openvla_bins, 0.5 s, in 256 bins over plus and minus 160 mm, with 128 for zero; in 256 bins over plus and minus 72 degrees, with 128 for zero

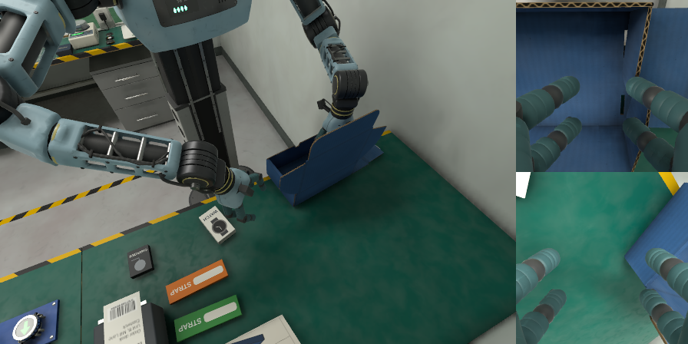R -18 71 619, 40 38 84, 34 -91 25, 63, tips 19 -39 131, 19 40 131, -19 39 131, -19 -38 132. L 233 -80 776, 5 61 79, 87 -42 27, 34, tips 18 25 131, 19 -24 131, -19 -25 131, -19 25 131. Base. Camera 659, -5 -61 -79

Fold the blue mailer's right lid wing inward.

174 122 128 129 128 113 141 128 128 128 128 127 128 128 128 128 128 128 128 111 168 161 128 128 128 77 128 128 128 128 128 128 128 128 128 128 128 128 128 128 128
